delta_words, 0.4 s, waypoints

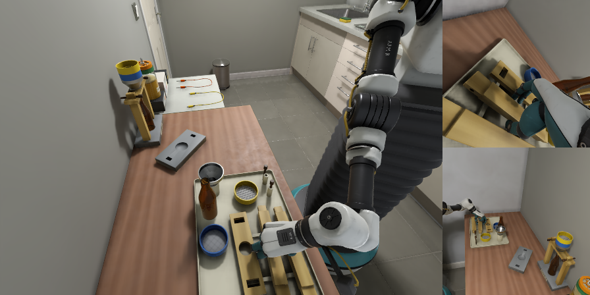R 119 587 200, -1 98 20, -100 0 -7, 43, tips 15 18 124, 24 76 125, 6 76 125, -10 40 66, -22 39 60. Base. Camera 619, -2 69 72, 100 3 0

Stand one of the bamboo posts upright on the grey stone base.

R right 2 tipaway 1 ccw 1 close 16t500508500i500491500m500491500r500500500l500500500 B500500500
